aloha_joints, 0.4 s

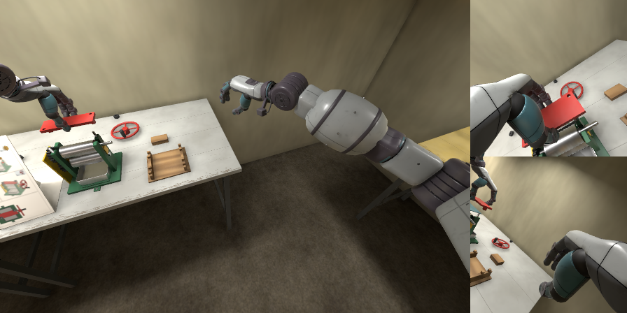R joints 77 39 -60 102 56 -34 13, 803 17 263, 36 40 -84, 58 61 54, 38, tips 21 29 153, 33 88 155, 9 87 154. L joints 69 78 -46 100 58 -67 43, 706 588 261, 2 1 -100, -94 -35 -2, 51, tips 22 -23 153, 33 -94 155, 9 -94 154. Torso joints 510. Base. Head 0 48. Camera 174 1 659, 67 0 -74, 0 -100 0
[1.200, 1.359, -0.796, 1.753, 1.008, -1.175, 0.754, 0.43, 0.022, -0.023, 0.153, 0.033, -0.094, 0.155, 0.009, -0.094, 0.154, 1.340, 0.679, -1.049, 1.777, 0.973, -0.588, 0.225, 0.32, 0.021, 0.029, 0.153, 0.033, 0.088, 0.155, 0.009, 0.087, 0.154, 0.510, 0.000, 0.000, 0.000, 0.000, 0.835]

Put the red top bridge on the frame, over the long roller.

[1.115, 1.435, -0.813, 1.794, 1.017, -1.076, 0.795, 0.31, 0.025, -0.063, 0.141, 0.031, -0.072, 0.150, 0.008, -0.075, 0.148, 1.339, 0.681, -1.048, 1.779, 0.971, -0.589, 0.226, 0.33, 0.021, 0.029, 0.153, 0.033, 0.088, 0.155, 0.009, 0.087, 0.154, 0.510, 0.000, 0.000, 0.000, -0.001, 0.835]
